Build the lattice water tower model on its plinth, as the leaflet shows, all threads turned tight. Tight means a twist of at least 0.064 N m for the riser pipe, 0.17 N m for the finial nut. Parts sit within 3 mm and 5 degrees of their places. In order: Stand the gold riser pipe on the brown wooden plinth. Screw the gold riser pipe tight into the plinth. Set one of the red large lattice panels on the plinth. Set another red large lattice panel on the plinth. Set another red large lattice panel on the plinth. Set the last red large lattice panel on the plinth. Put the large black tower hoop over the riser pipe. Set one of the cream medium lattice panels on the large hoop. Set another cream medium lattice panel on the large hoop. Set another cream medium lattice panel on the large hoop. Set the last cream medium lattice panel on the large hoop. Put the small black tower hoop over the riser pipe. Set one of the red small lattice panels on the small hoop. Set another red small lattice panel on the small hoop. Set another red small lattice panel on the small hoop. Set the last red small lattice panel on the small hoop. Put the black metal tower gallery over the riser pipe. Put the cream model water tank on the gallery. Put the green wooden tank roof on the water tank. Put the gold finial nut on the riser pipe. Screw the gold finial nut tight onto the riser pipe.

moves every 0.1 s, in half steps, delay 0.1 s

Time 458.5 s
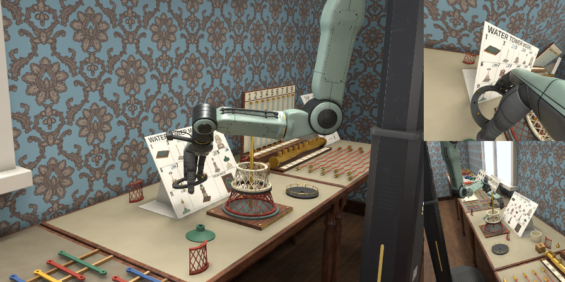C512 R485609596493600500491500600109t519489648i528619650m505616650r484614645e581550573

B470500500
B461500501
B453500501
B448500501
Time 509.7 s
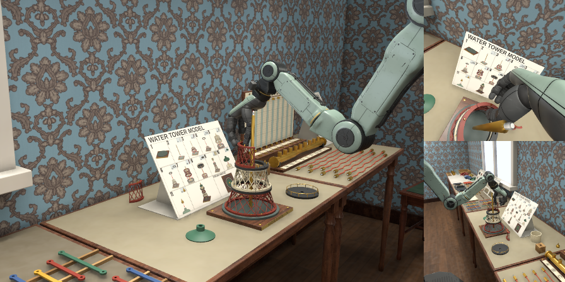C512 R528582628500596473430519569024t519534648i530577650m508578650r487548580e605564572

R506472505493500487500
R502474507496500486500t500501500
R496480505498500490500
R482482493499498494500
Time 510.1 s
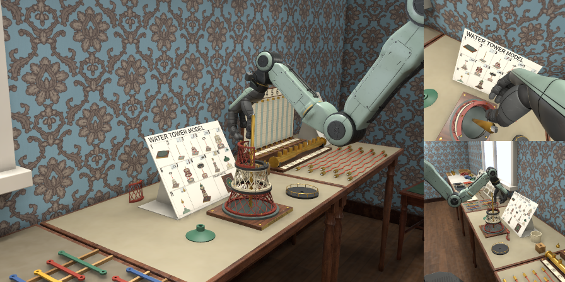C512 R529577629508595470432527568025t519533649i530577650m508578650r487548580e600560577

R465480482504496498500t500501500
R447476473508494499500
R432472460513492500500
R422472450517488501500
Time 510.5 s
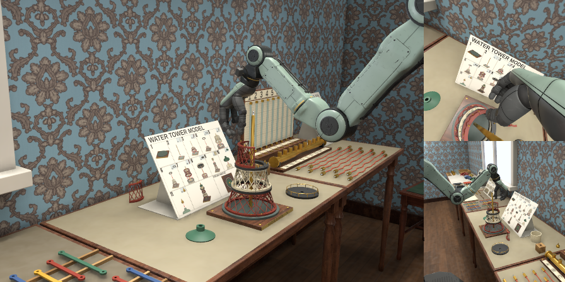C512 R520571625512596474430526566024t520535649i530577650m508578650r487548580e594557578

R422476440520486503500
R425478434525486504500
R427484431527484504500
R427488428527482504500
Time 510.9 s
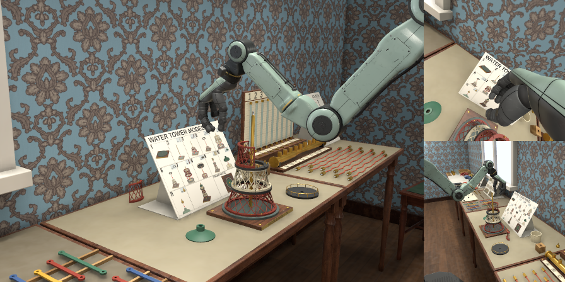C512 R503566612512599492423514562024t520535649i530577650m508578650r487548580e585555570

R426492425527482504500
R431494429527482504500
R436496436525484504500
R447498447519486505500
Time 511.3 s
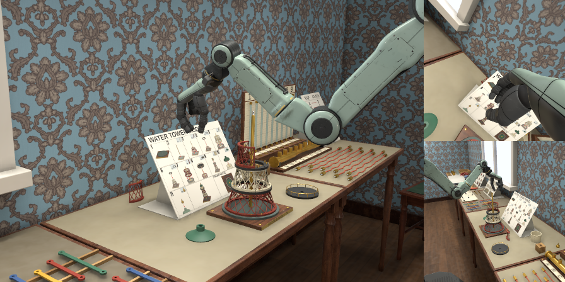C512 R488565599510599512416502554024t520535649i530577650m508578650r487548580e579554558

R459498462515490504500
R475498477510494503500
hold
R498500499
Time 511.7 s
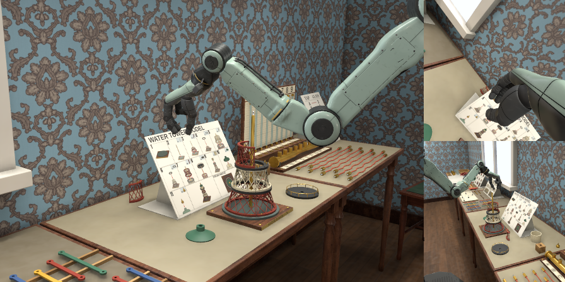C512 R479564590506597525412494546024t520535649i530577650m508578650r487548580e576553551

hold
hold
B502500500
B509500500
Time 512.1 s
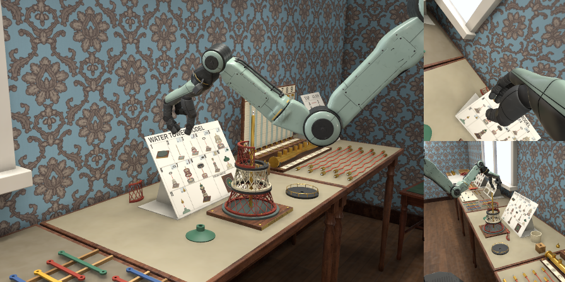C512 R478564590506597525412493546024t520535649i530577650m508578650r487548580e576554551

B518500500
B528500500
B537500499
B544500499
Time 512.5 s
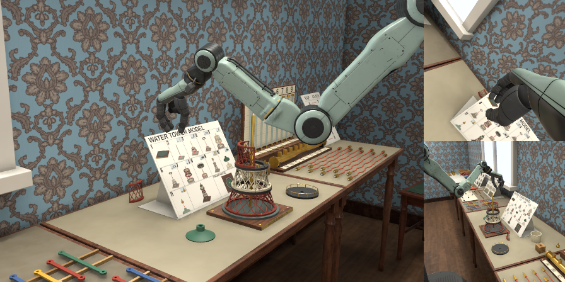C512 R471564596505597525412493546024t520535649i530577650m508578650r487548580e570554556

B549500499
B554500499
B557500499
R499502502 B559500500
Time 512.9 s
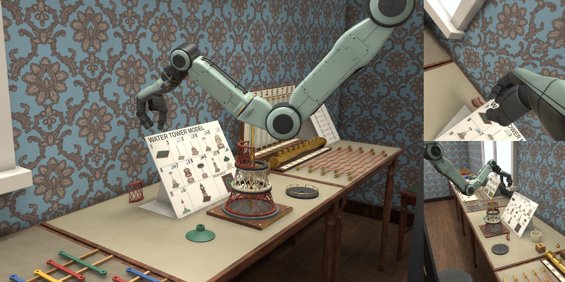C512 R453564610506597525412493547024t520535649i530577650m508578650r487548580e553554569

B559500500
B556500499
B552500499
B548500499
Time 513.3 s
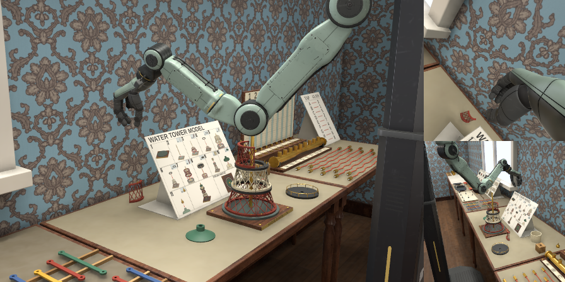C512 R432564626506597525412494547024t520535649i530577650m508578650r487548580e532554584

B541500499
B533500500
B525500500
B516500500
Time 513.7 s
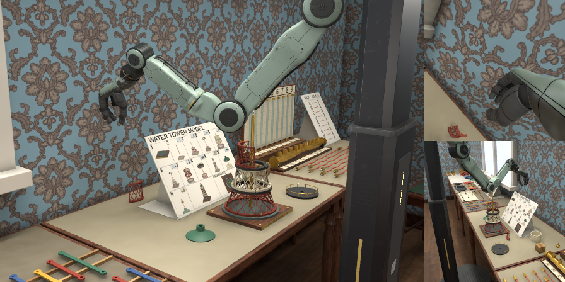C512 R418565636506597525412494547024t520535649i530577650m508578650r487548580e517554595

hold
hold
hold
hold
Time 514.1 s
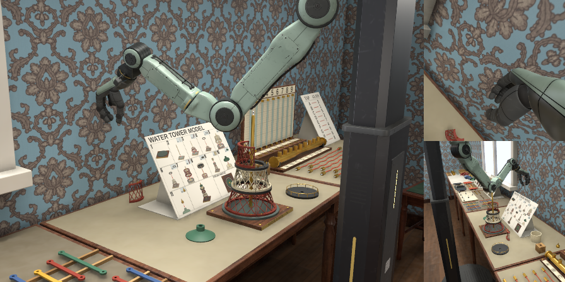C512 R416564638506597525412494547024t520535649i530577650m508578650r487548580e514554598

hold
hold
hold
hold
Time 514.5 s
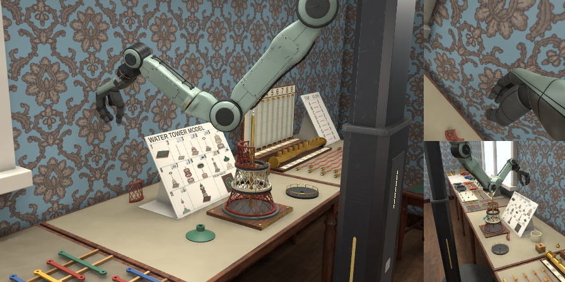C512 R416564637506597525412493547024t520535649i530577650m508578650r487548580e514554598

R506516502504500495500
R509536505508500491500
R512556507511498486500
R517572508515498481500
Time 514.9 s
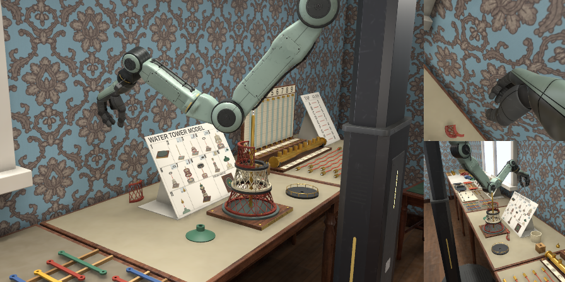C512 R418569638511595529412496547024t520535649i530577650m508578650r487548580e515554597

R522586510519498477500
R523592513520498475500
R523598513521496473500
R524598512521496473500
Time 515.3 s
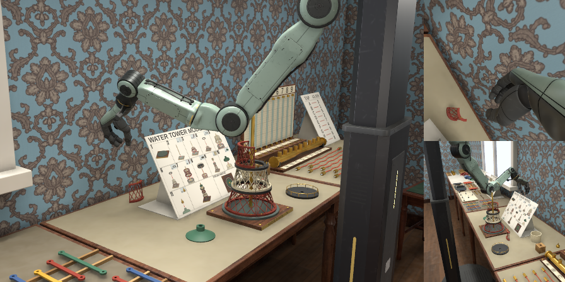C512 R423589642527587542411506545024t520535649i530577650m508578650r487548580e518557594

R524598512521496473500
R524596512521496473500
R524586509518494478500
R519572508517494483500
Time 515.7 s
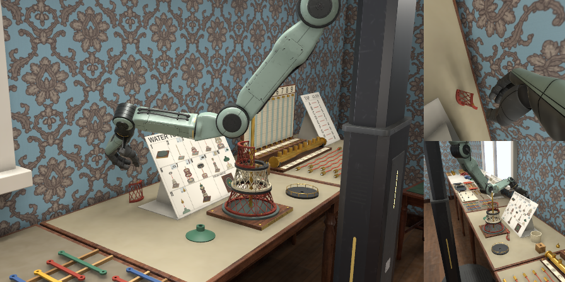C512 R430610645543571555412518545024t520535649i530577650m508578650r487548580e518557592

R515556507512496489500
R509538505506498492500
R506520502
hold
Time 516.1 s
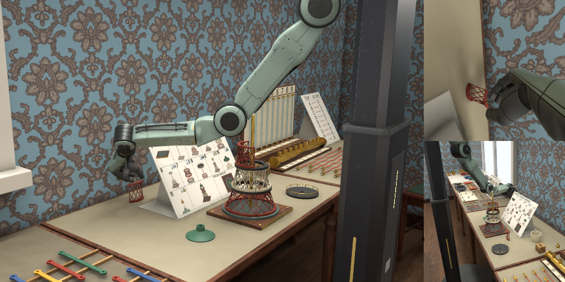C512 R433620646548563562413522544024t520535649i530577650m508578650r487548580e516556591

R500500500500500500500
hold
hold
hold
hold
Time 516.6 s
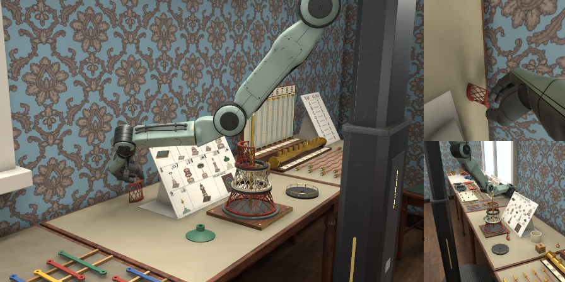C512 R433621646548563562413522544024t520535649i530577650m508578650r487548580e516556591

R503516505
R507532508
R505534509
R504530508
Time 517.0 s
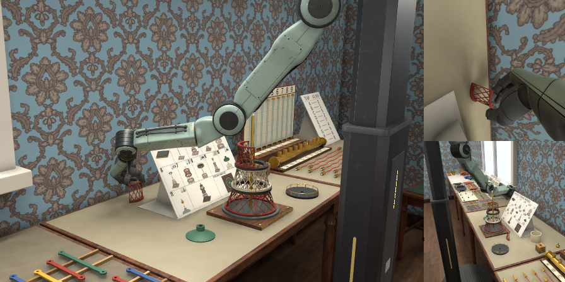C512 R434625647548562562413523544024t520535649i530577650m508578650r487548580e516556592

R503518505
R502506501
hold
R500500500
Rt500502500i500498500m500498500
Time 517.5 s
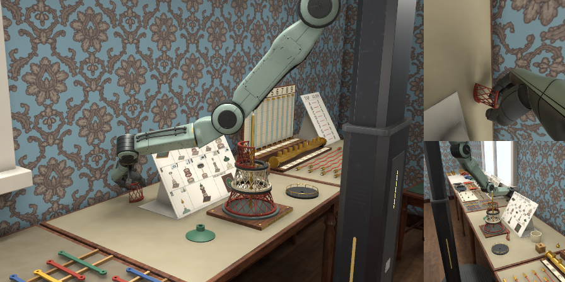C512 R434628648548563562413522544024t520535649i530577650m508578650r487548580e515555592

Rt500505500i500495500m500495500
Rt500505500
Rt500505500i500495500m500495500
Rt500505500i500495500m500495500
Rt500505500i500495500m500495500
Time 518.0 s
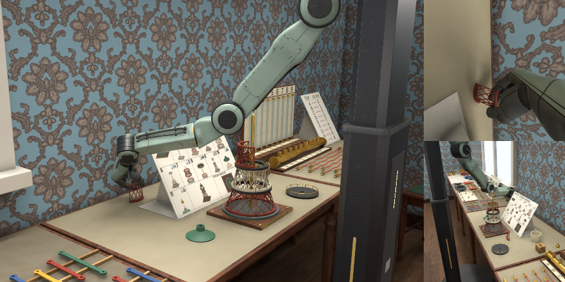C512 R434628648548563562413522544013t520540649i530572650m508573650r487548580e515555592

Rt500505500i500494500m500495500
Rt500505500i500496500m500495500
Rt499500500i500500499m500495500
Rt500503499i500497499m500499500
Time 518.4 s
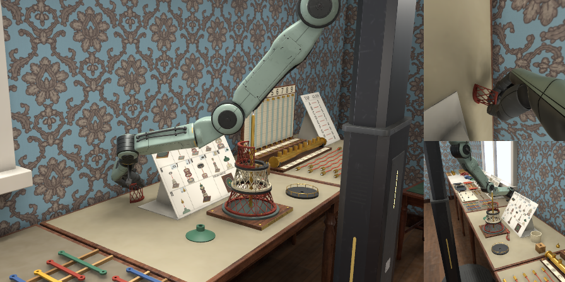C512 R434628648548563562413522544004t520544649i531567651m508567650r487548580e515555592

Rt500510497i499494498m500498498r500500498
Rt501517495i499491498m499495497r500500496
Rt502520493i498490497m499492496
Ri498493497r500500496
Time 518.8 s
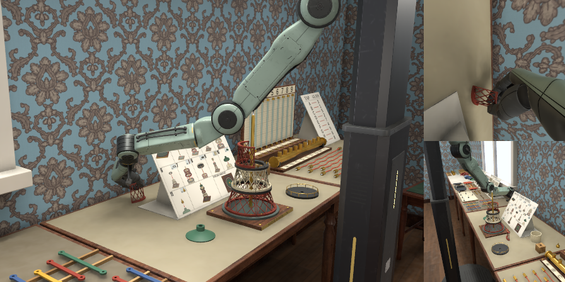C512 R434628648548563562413522544000t519546649i531564650m508566650r487549578e515555592

R500496500m499491495r500500497
R497482497r500500497
R495468493m499491496r500501497
R493462492
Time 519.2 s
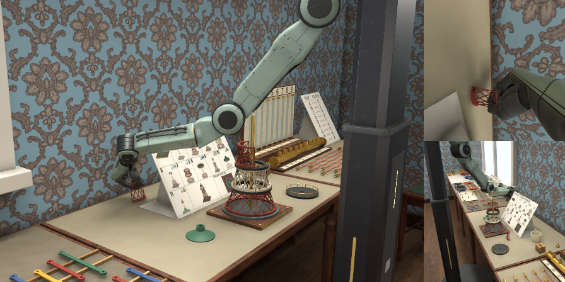C512 R434627648548563562413522544000t519547649i530564649m508565649r487549573e515555592

R495466493i499493498r500501497
R498478496
Rr500501497
hold
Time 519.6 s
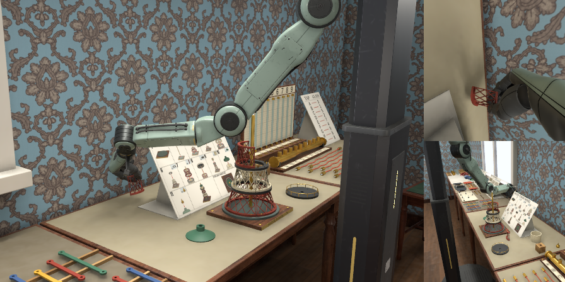C512 R433620647547563562413522544000t519547649i530564649m508566649r487550570e516556591

hold
R502482501r500501499
R502460504
R505440507
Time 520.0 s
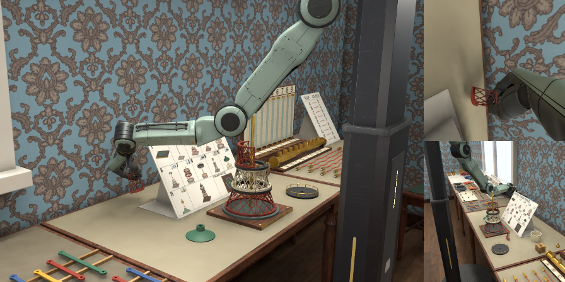C512 R433617647547563562413522544000t519547649i530563650m508566649r486551568e517556591

R510426510500498500500
R510416513499492502500
R512412514499486502500
R514408514500482503500
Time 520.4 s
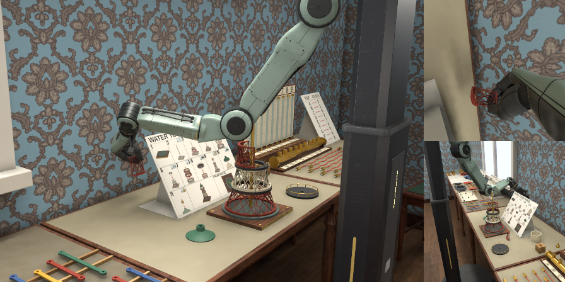C512 R435601649543564563411521540000t519547649i530563650m508566649r486551567e521560592

R516406515500480503500
R516404515499478504500
R516400515501476506500
R515400517501478506500
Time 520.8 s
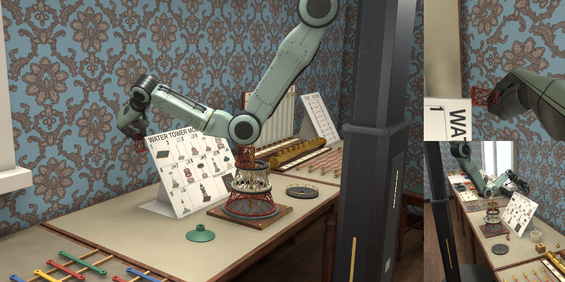C512 R437582652531566569405518526000t519547649i530563650m508566649r486551567e528563594

R513400516500480503500
R512402517500484503500
R510410516499492502500
R507426513500498500500
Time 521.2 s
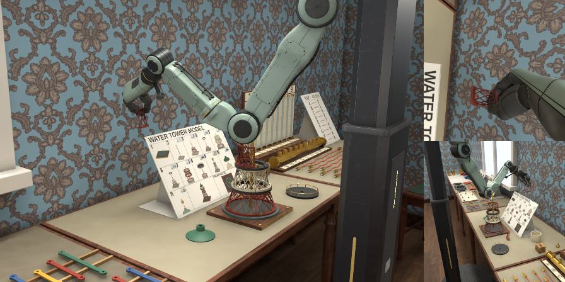C512 R440560656517566573402514510000t519547649i530563650m508566649r486551567e528563597

R502444510
R502464507
hold
R500498500
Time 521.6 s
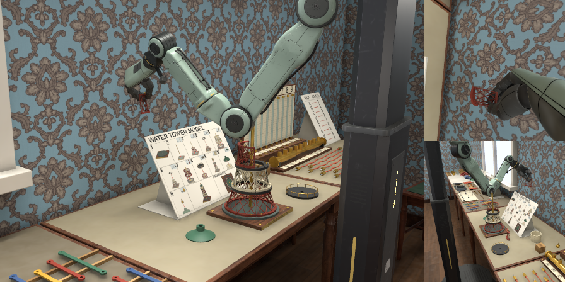C512 R441547658516567573401514509000t519547649i530563649m508566649r486551567e522559600

hold
hold
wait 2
B495500500
B488500500
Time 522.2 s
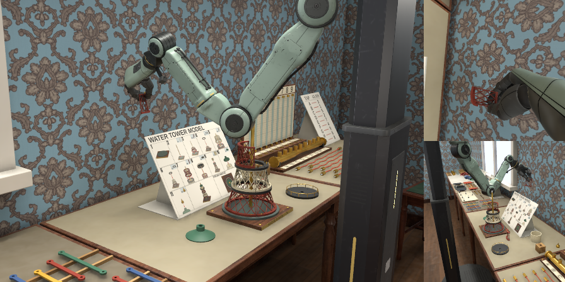C512 R441547658516566573401514509000t519547649i530563650m508566649r486551567e522559600

B480500500
B472500500
Ri499494498m500491495 B464500500
B458500500
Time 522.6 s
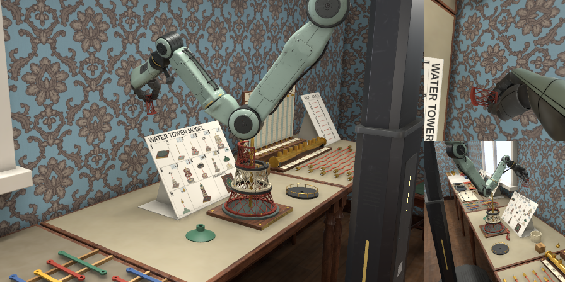C512 R449547652517566573401515509000t519547649i530563650m508566649r486551567e529559595

B452500500
B447500500
B444500500
B441500500
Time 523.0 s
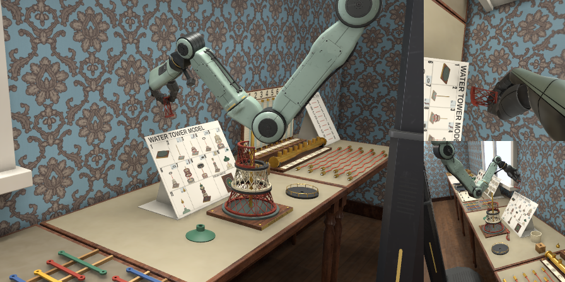C512 R467547639516566573401515509000t520547649i531563650m509565649r486551567e546559582

B440500500
B439500500
B439500500
B441500500
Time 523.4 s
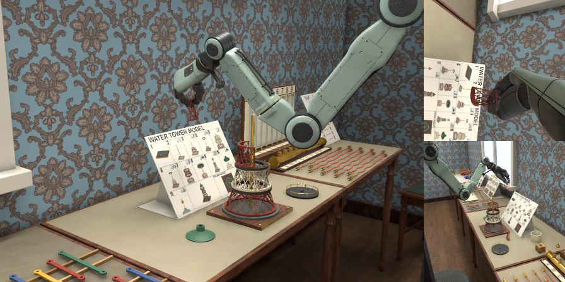C512 R489547623516566573401514509000t520547649i531563650m509565649r486551567e567559566

B444500500
B448500500
B453500500
B459500500
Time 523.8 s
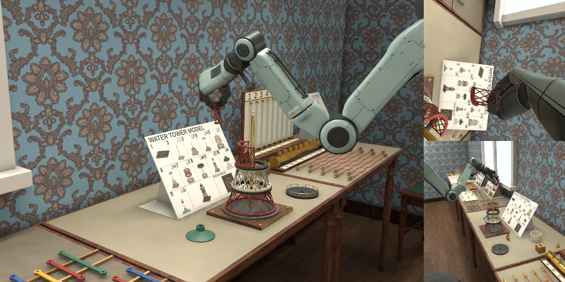C512 R509547608516566573401514509000t520547649i531563650m509565649r486551567e588559552

B465500500
B472500500
B480500500
B488500500
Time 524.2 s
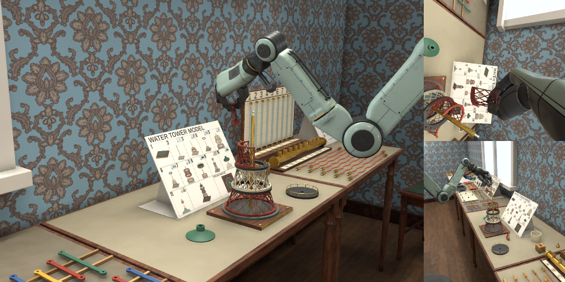C512 R521547600516566573401514509000t520547649i531563650m509565649r486551567e601559542

hold
hold
hold
hold
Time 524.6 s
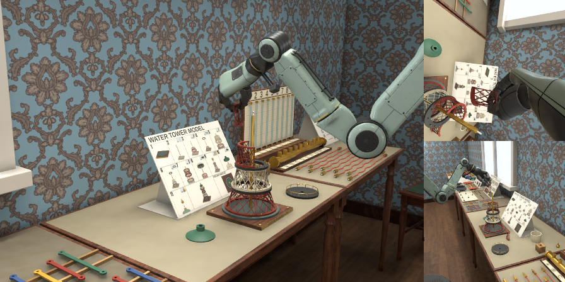C512 R522547599516566573401514509000t520547649i531563650m509565649r486551567e603559540

hold
hold
hold
hold
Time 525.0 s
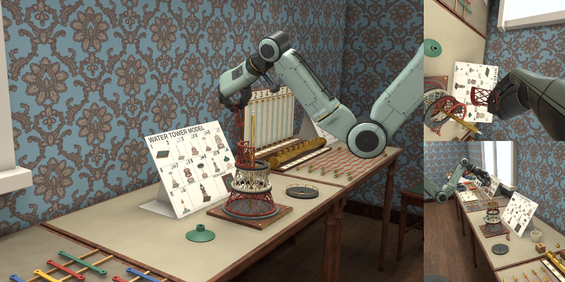C512 R522547599516566573401514509000t520547649i531563650m509565649r486551567e603559540

R510506503500494500500
R526510506499488502500
R547516509499480504500
R560524515499474504500
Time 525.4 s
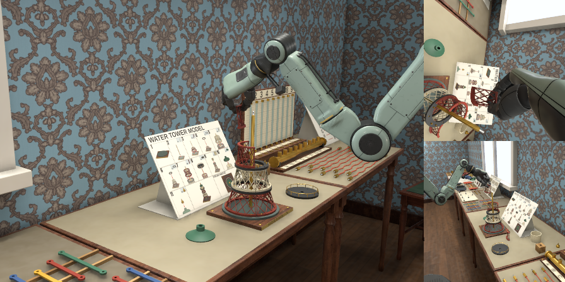C512 R525549600511567574401514502000t520547649i531563650m509565649r486551567e606561541

R569528522498470506500
R572528525499468507500
R569530530499466507500
R562530532498466509500
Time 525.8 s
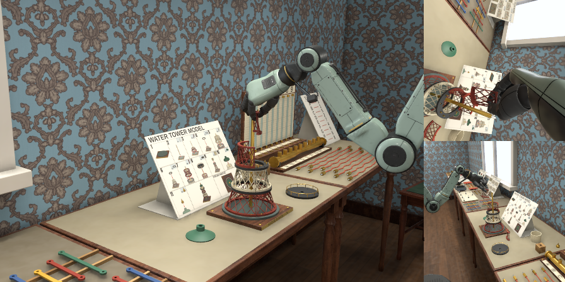C512 R540555604490567573403509478000t520547649i531563650m509565649r486551567e625569542

R552528534497468507500
R542530537497468507500
R533532542498466509500
R523532544498466509500
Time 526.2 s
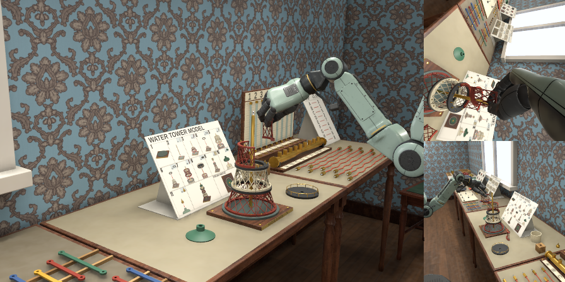C512 R550562612466567566411502454000t520547649i531563650m509565649r486551567e639573542

R516534547498468509500
R508536550499468507500
R497538552498466506500t503519493i499495498m498491496
R489536552497466507500
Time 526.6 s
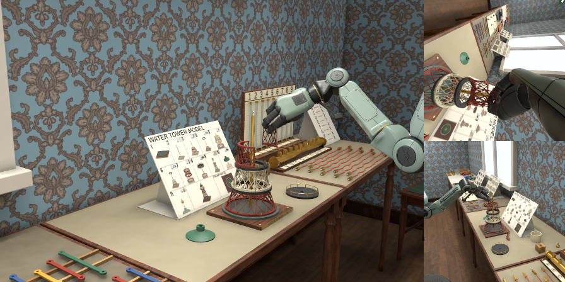C512 R552569622446564554427496432000t520547649i531563650m509565649r486551567e642572549

R486536550498470509500
R483532543499474507500
R485522532499478504500
R488514518499484502500
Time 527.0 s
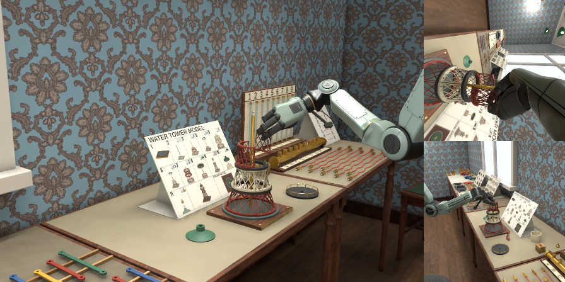C512 R547577632431561539444490418000t520547649i531564650m507565649r486551567e639567562

R489516501
R490518490
R496512489
hold
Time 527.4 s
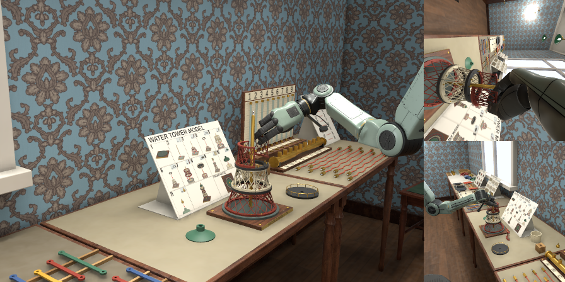C512 R545581632429561535449490415000t520547649i531564650m507565649r486551567e637565566

hold
hold
R495502493500498500500
R490502487501498498500
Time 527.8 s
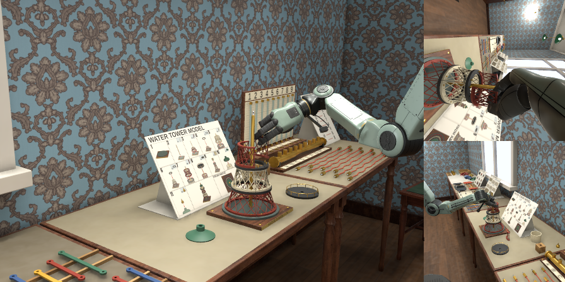C512 R545581631429561535449490415000t520547649i531564650m507565649r486551567e637566565

R492502491
hold
hold
hold
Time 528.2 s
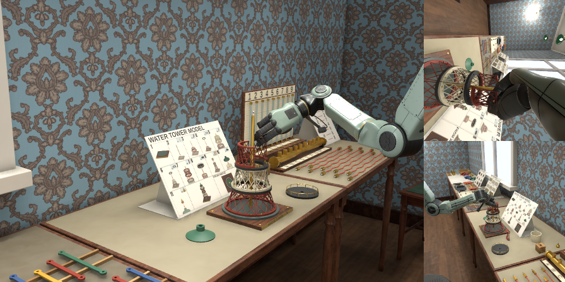C512 R544581630430562535449491414000t520547649i531564650m507565649r486551567e636566564

R501504498
R500512497
R500516497
R500514500
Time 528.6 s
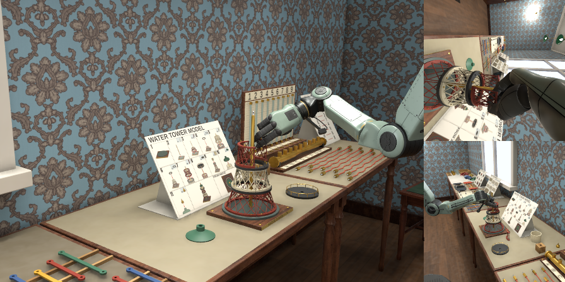C512 R544583630429562535449491414000t520547649i531564650m507565649r486551567e636566564

R500508500
hold
R500502500500502500500
R500502500
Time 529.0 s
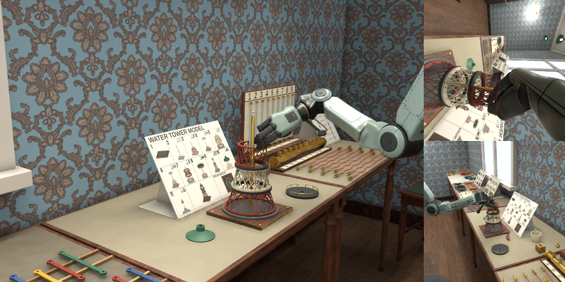C512 R544584630429561535449491415000t520547649i531564650m507565649r486551567e637566564

hold
Rt501514495i499496499m500493497
Rt500505499i500499500m500498499
Rt500499500i500501500m500501500
hold
Rt501500500m500501500
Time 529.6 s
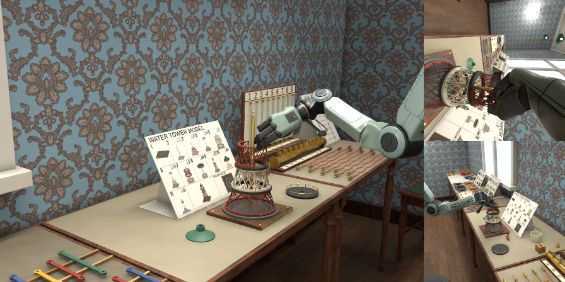C512 R544584630430561536448491415001t519545649i531565650m508566649r486551567e637566563

Rt501500500i500501500m500501500
Rt501498500i500503500m500503500
Rt500495499i500507500m500505500r500499503
Rm500505500r500497507
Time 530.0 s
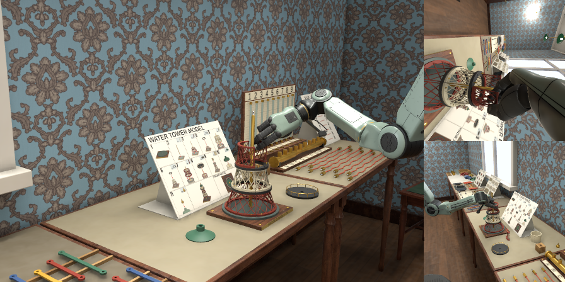C512 R544584630430561536448491415003t520545649i531566650m507568649r486551567e637566563

Rt500497500r500497508
Rr500498507
R502500501r500500505
Rm501501501r500500504
